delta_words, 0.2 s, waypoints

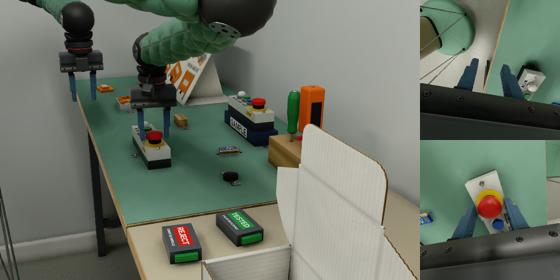R -140 419 1213, 0 100 0, -98 0 -20, 50. L -346 360 1357, 0 100 0, 95 0 32, 40. Base. Camera 498, 0 34 94, 100 0 0

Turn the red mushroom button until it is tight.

R right 0 tipaway 0 close 50 L right 0 tipaway 0 B500500500
